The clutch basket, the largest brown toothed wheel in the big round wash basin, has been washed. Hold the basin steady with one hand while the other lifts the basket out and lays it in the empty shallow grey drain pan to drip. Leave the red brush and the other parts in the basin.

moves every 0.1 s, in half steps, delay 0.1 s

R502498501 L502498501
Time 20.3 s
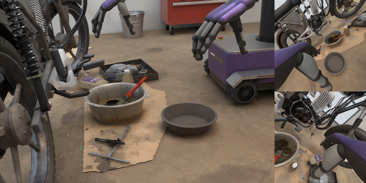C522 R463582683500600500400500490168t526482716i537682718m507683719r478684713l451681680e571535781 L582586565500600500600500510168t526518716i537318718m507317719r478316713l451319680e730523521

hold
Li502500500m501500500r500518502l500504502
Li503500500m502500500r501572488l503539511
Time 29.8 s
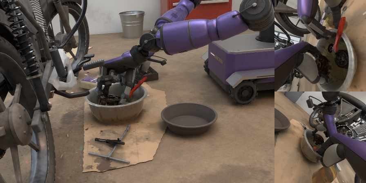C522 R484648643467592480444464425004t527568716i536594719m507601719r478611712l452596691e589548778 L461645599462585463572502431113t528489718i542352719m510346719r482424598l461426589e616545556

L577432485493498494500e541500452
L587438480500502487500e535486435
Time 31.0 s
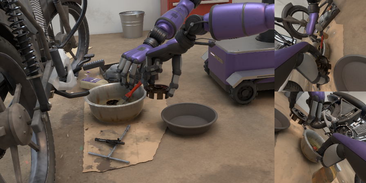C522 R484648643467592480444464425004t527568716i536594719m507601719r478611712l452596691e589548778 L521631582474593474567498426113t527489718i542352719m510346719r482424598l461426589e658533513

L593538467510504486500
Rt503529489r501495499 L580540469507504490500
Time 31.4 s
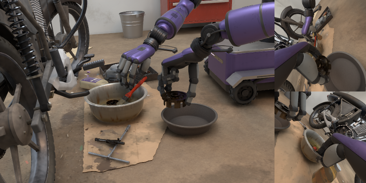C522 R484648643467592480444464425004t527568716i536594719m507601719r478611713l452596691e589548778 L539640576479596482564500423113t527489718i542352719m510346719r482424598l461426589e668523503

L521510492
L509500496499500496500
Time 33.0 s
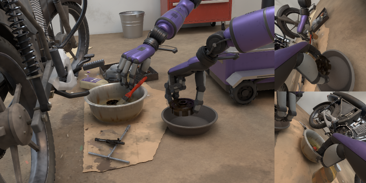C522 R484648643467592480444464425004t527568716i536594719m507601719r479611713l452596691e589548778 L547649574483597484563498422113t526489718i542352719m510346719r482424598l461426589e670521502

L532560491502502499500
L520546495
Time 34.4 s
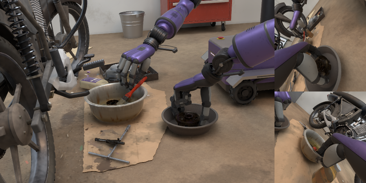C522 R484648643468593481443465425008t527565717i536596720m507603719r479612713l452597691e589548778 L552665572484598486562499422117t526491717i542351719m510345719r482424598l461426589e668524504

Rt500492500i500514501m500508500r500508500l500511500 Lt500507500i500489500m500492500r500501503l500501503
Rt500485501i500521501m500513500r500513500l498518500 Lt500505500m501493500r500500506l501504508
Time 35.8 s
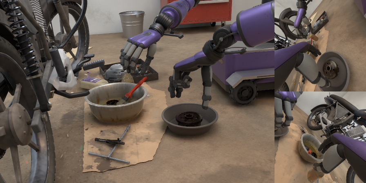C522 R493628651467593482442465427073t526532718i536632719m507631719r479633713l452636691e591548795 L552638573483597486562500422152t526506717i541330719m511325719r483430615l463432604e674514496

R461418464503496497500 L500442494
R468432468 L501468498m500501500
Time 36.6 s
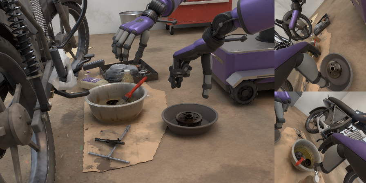C522 R484610643469593482443466425073t526532718i536632719m507632719r478633713l451636691e577538792 L552628572484598486562499421150t526506717i541330719m511330719r483430615l463432604e674506491

hold
hold
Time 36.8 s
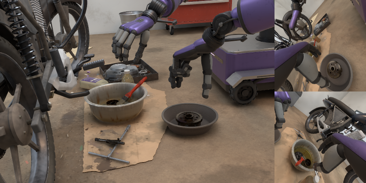C522 R484610643468593482443466425073t526532718i536632719m507632719r478633713l451636691e577539792 L552628572484598486562499421150t526506717i541330719m511330719r483430615l463432604e673506491

hold
hold
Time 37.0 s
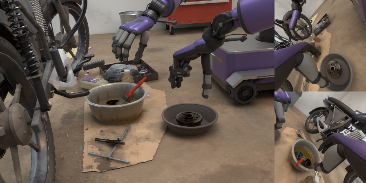C522 R484610643468593482443466425073t526532718i536632719m507632719r478633713l451636691e577539792 L552628572484598486562499421150t526506717i541330719m511330719r483430615l463432604e673506491

hold
hold
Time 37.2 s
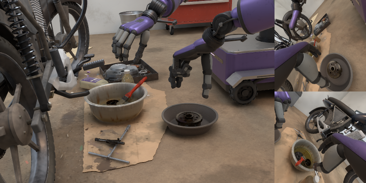C522 R484610643468593482443466425073t526532718i536632719m507632719r478633713l451636691e577539793 L552628572484598486562499421150t526506717i541330719m511330719r483430615l463432604e673506491

hold
hold
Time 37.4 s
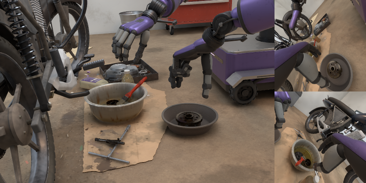C522 R484610643468593482443466425073t526532718i536632719m507632719r478633713l451636691e577539793 L552628572484598486562499421150t526506717i541330719m511330719r483430615l463432604e673506491

hold
hold
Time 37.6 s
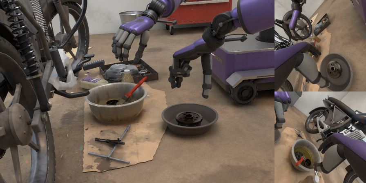C522 R484610643468593482443466425073t526532718i536632719m507632719r478633713l451636691e577539793 L552628572484598486562499421150t526506717i541330719m511330719r483430615l463432604e673506491

hold
hold
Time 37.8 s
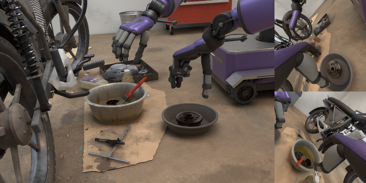C522 R484610643468593482443466425073t526532718i536632719m507632719r478633713l451636691e577539792 L552628572484598486562499421150t526506717i541330719m511330719r483430615l463432604e673506491

done
